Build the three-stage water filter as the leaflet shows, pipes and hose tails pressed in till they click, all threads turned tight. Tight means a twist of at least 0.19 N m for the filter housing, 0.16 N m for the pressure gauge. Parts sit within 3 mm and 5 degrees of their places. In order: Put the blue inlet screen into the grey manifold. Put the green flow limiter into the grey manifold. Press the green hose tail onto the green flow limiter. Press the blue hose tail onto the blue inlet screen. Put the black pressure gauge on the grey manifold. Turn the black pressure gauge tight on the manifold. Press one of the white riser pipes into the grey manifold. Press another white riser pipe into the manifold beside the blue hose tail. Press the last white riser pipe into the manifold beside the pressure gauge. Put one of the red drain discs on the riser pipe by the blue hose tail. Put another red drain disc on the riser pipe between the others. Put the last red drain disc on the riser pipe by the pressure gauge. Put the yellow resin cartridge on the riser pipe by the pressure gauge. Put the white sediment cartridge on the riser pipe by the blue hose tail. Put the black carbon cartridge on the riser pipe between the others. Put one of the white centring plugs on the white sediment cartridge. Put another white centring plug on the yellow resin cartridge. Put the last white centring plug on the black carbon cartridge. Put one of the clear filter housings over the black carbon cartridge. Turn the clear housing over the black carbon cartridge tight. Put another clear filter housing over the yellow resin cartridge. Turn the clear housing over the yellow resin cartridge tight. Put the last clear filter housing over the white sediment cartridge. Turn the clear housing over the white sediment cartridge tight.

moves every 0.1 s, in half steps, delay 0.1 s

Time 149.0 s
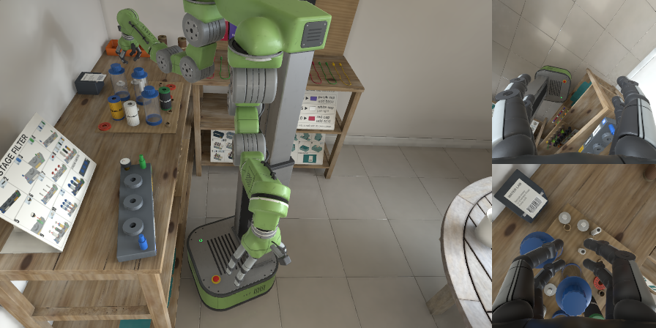C543 R366687637475589537575494566030t519477647i518523646m482522646r482477646e435649561 L524686353500600500419500442126t518574647i518426647m482426647r482574647e516651424

R516546591507506511500
R514554585505504511500
R510560573505502509500
R509560559505502509500
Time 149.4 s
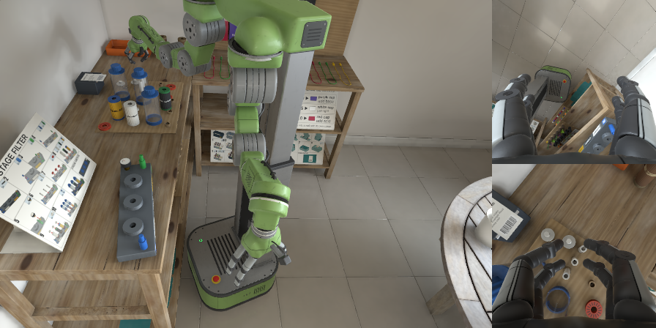C543 R368698657470586541578498562030t519477647i518523646m482522646r482477646e436649570 L524686353500600500419500442126t518574647i518426647m482426647r482574647e516651424

R506556540
R504548522502500504500
R501532508
R500518500
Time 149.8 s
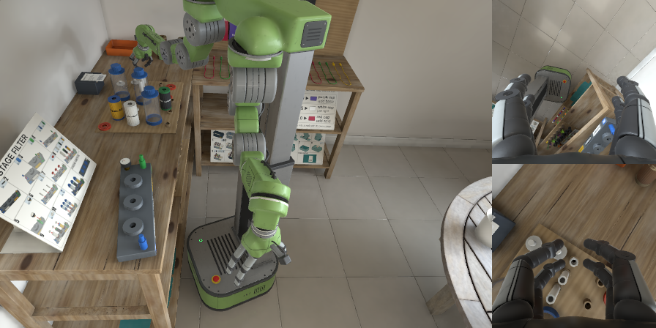C543 R370709666468585542579499562030t519477647i518523646m482522646r482477646e436648577 L524686353500600500419500442126t518574647i518426647m482426647r482574647e516651424

R500508498
hold
hold
R502500498
hold
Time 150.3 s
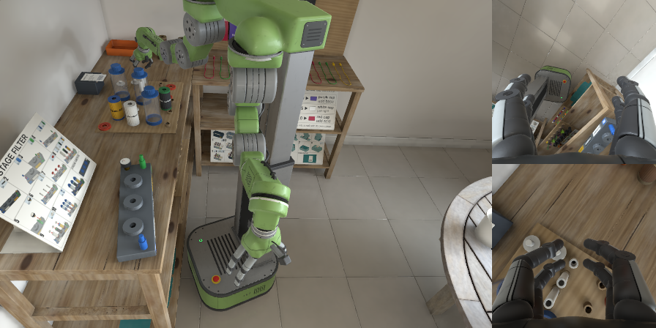C543 R369711666467584543579499562030t519477647i518523646m482522646r482477646e435648577 L524686353500600500419500442126t518574647i518426647m482426647r482574647e516651424

R502500498
hold
hold
hold
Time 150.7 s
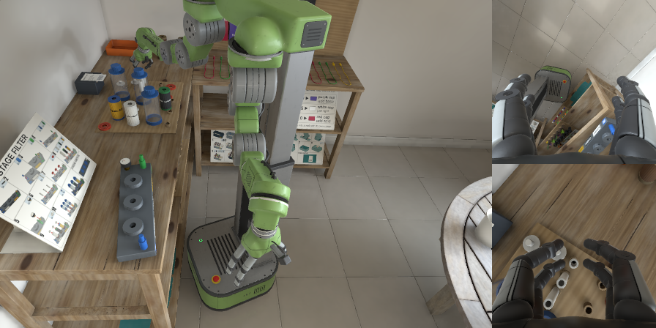C543 R369711666467584543579499562030t519477647i518523646m482522646r482477646e435648577 L524686353500600500419500442126t518574647i518426647m482426647r482574647e516651424

hold
hold
R502496496
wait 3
R504510496
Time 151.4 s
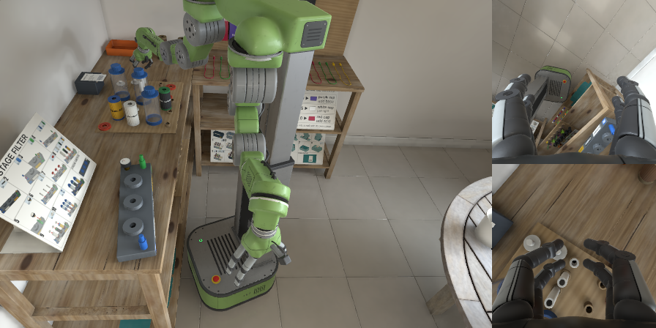C543 R369711665467584543579499562030t519477647i518523646m482522646r482477646e435649577 L524686353500600500419500442126t518574647i518426647m482426647r482574647e516651424

R505524493500500502500
R506534495
R504532498t500502499i500498500m500499500r500502500
R502524500t500505499i500495499m500495499r500505499
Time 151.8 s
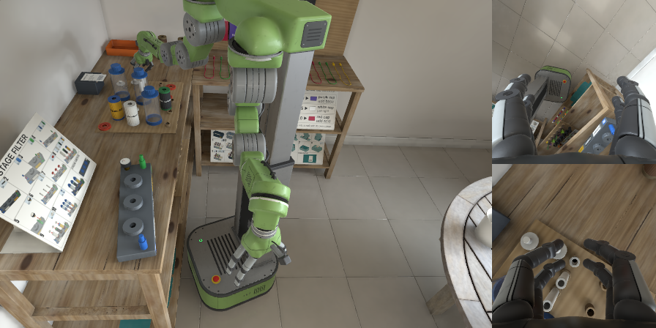C543 R370716665467584543579500562030t519477647i518523646m482522646r482477646e436650577 L524686353500600500419500442126t518574647i518426647m482426647r482574647e516651424

R502516500t500502500i500499500m500499500r500501500
R502506498t500504499i500494498m500493498r500506498
Rt500498501i500501501m500501501r500499501
hold
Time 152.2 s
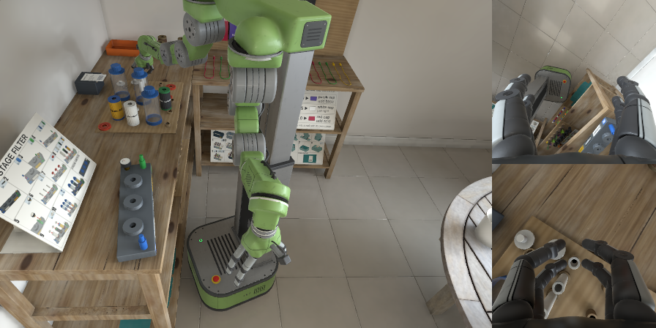C543 R370721665466584543579500562023t519481646i518519646m482519646r482481646e435650577 L524686353500600500419500442126t518574647i518426647m482426647r482574647e516651424

Rt500501500i500500501m500500501r500500501
Rt500505500i500496500m500495500r500504500
Rt500506500i500495500r500505500
Rt500505500i500495500m500495500r500505500
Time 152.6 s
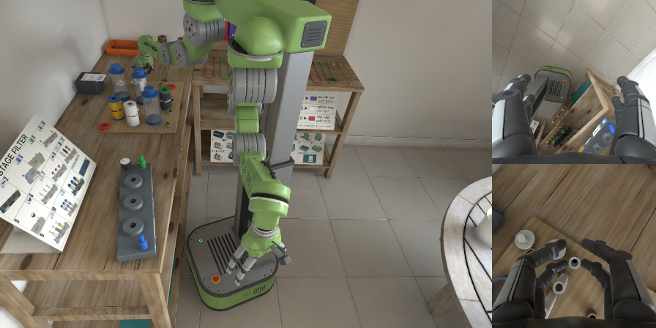C543 R369720665466584543579500562019t519483647i518518646m482517647r482482647e435650577 L524686353500600500419500442126t518574647i518426647m482426647r482574647e516651424

Rt500505500i500495500m500499500r500499500
Rt500505500i500495500m500500499r500499500
Rt500505500i500495500m500500499
Rt500505500i500495500
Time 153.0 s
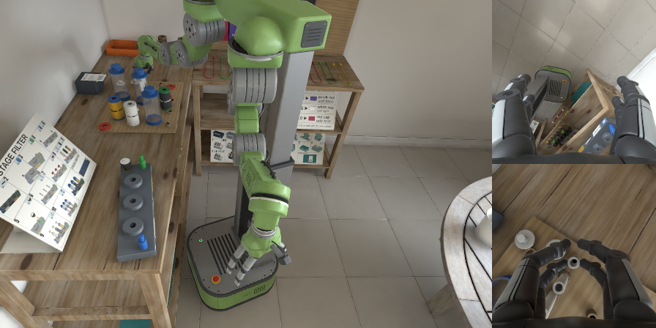C543 R370720665466584543579500562005t519490647i518511647m482516646r482482647e435650577 L524686353500600500419500442126t518574647i518426647m482426647r482574647e516651424

Rt500505500i500495500
Rt500505500i500495500
Rt500501499i500498499m500498500r500503499
Rt500505497i500492496m500492497r500510496
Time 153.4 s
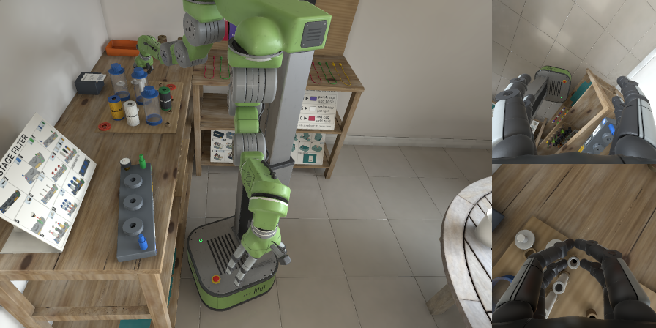C543 R369720665466584543579500562000t519494647i518508647m482516646r482482647e435650577 L524686353500600500419500442126t518574647i518426647m482426647r482574647e516651424

Rt500502498i500496497m500495498r500506498
hold
Rm500496499
hold
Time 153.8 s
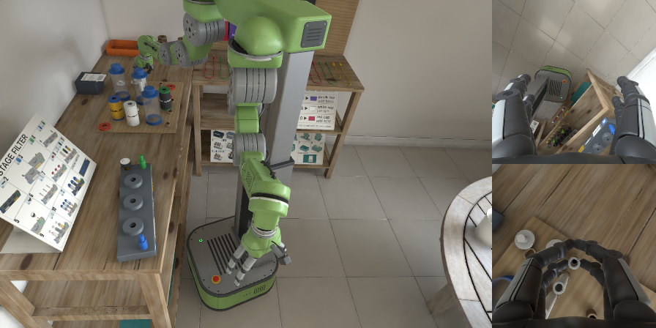C543 R369720665466584543579500562000t519494646i518507646m482516646r482484646e435650577 L524686353500600500419500442126t518574647i518426647m482426647r482574647e516651424

hold
R502486500
R502470498
R502454498
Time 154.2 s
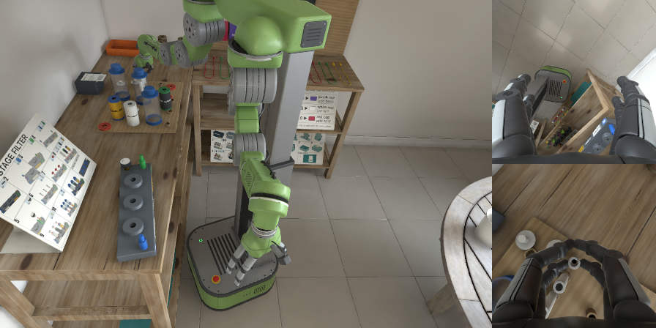C543 R370718665466584543579500562000t519494646i518507646m482516646r482484646e436650577 L524686353500600500419500442126t518574647i518426647m482426647r482574647e516651424

R501440494502498500500
R496424482502496496500e500502486
R490412469501494490500
R484410449500492486500
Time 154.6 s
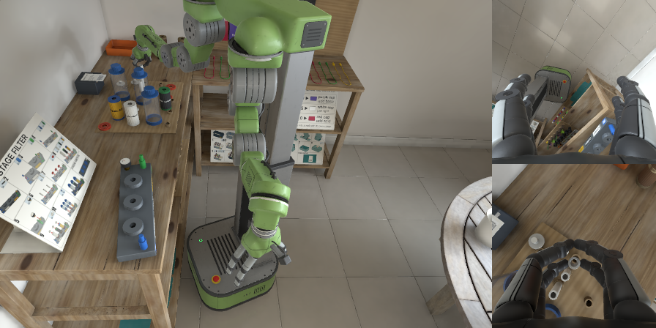C543 R368702661468584543577497564000t519494646i518507646m482516646r482484646e436650573 L524686353500600500419500442126t518574647i518426647m482426647r482574647e516651424

R481418434500490482500
R477430420502486480500
R474440412502484478500
R475450404499482476500
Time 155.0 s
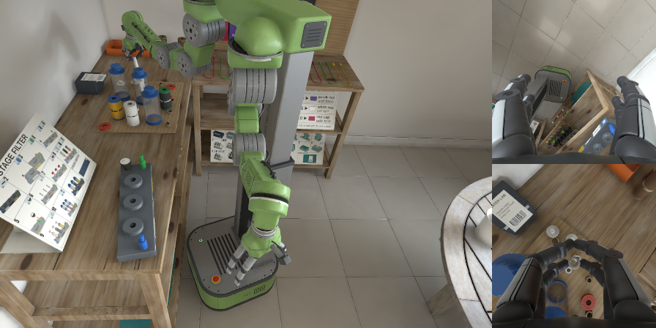C543 R365688647475587542570487570000t519494646i518507646m482516646r482484646e434649568 L524686353500600500419500442126t518574647i518426647m482426647r482574647e516651424

R475456402499482476500
R477466398499482476500
R478472396499480476500
R480478396500480478500
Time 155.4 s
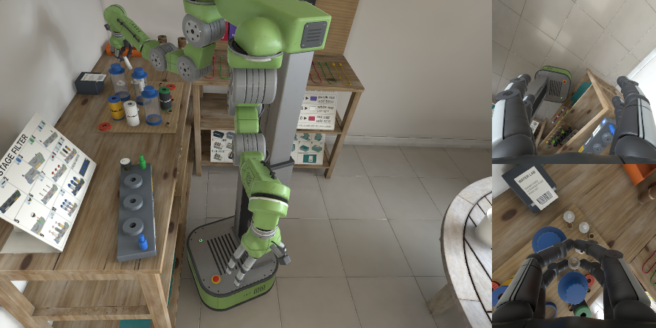C543 R359680626484590540557475578000t519494646i518507646m482516646r482484646e430646558 L524686353500600500419500442126t518574647i518426647m482426647r482574647e516651424

R482484393498480480500
R486490391496480480500
R490494390498478482500
R492500392498478484500
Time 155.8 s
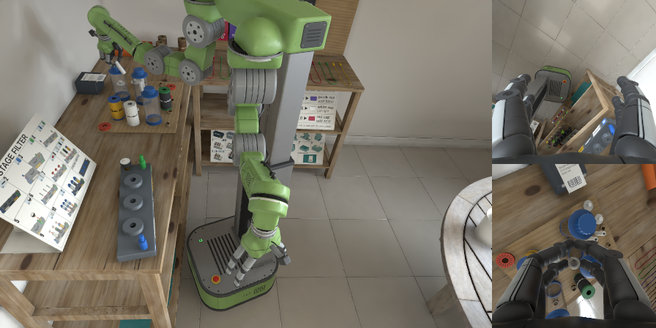C543 R356677599492592538537467587000t519494646i518507646m482516646r482484646e427645546 L524686353500600500419500442126t518574647i518426647m482426647r482574647e516651424

R494504392496478484500
R496508390496478486500
R500510391496480486500
R504514391494480487500e506506459
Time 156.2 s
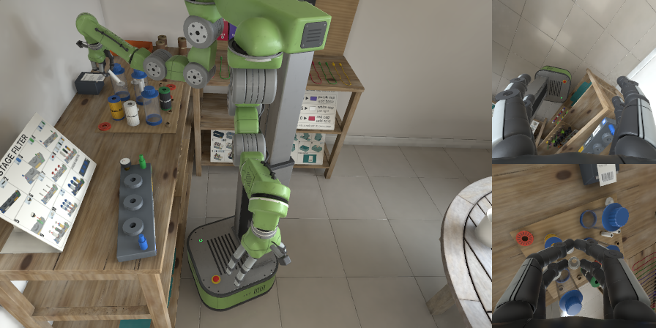C543 R355678576495593536520465592000t519494646i518507646m482516646r482484646e429645536 L524686353500600500419500442126t518574647i518426647m482426647r482574647e516651424

R506516393495478489500
R508518394495478491500
R510520394493480489500
R514520394493480489500
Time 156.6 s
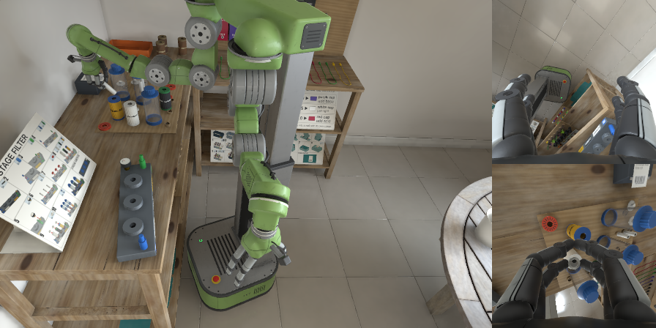C543 R356682555496594534504467594000t519494646i518507646m482516646r482484646e431646529 L524686353500600500419500442126t518574647i518426647m482426647r482574647e516651424

R518520393493480489500
R522520395491480489500
R527520396489482491500
R531520398487482491500
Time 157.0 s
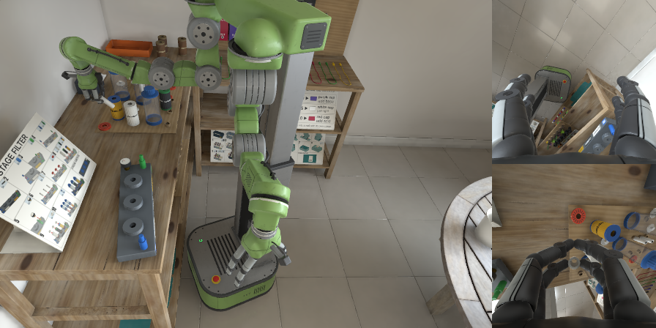C543 R360686532499596528488472595000t519494646i518507646m482516646r482484646e435645522 L524686353500600500419500442126t518574647i518426647m482426647r482574647e516651424

R535518399487482489500
R539516401485482490500
R541516403485484492500e520498482
R545516402483484494500e524506483
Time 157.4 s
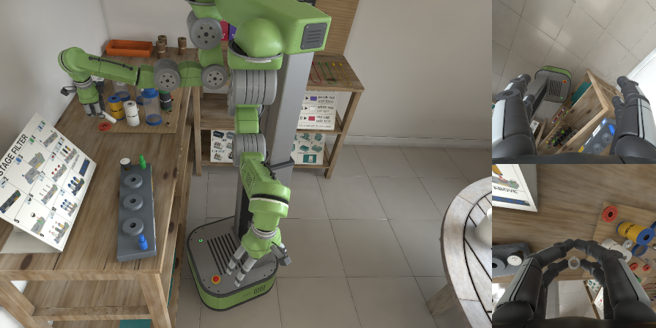C543 R368690510502598520473482595000t519494646i518507646m482516646r482484646e440644517 L524686353500600500419500442126t518574647i518426647m482426647r482574647e516651424

R548514404481484496500e527508487
R550514406480484498500e531514488
R554514407480484500500e533530490 Le500498500
R556514409480484504500e538534494
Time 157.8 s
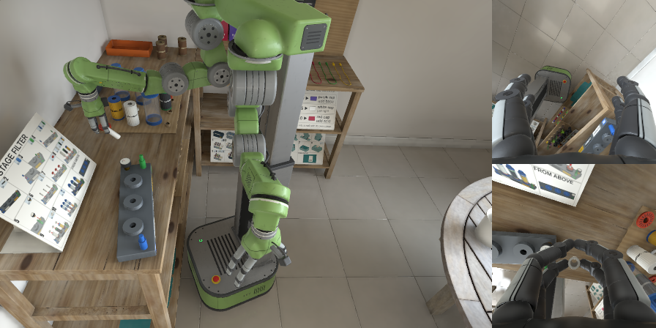C543 R380693486501600506460495591000t519494646i518507646m482516646r482484646e448648513 L524686353500600500419500442126t518574647i518426647m482426647r482574647e516651424

R556514409479484508500e544532499
R556514409479482512500
R558514409480484516500
R560516411478484519500
